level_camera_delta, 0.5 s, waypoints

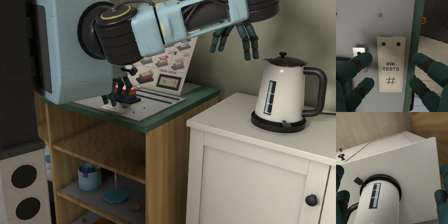R 197 202 1074, 0 100 0, -65 0 76, 112, tips 19 -66 131, 19 66 131, -19 66 131, -19 -66 131. L -173 412 1235, 0 100 0, -54 0 -84, 47, tips 19 32 131, 19 -31 131, -19 -31 131, -19 32 131. Base. Camera 463, 1 35 94, 100 -2 0

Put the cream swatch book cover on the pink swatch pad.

L499517500500500500488t500496500i500506500m500506500r500493499 B500500500
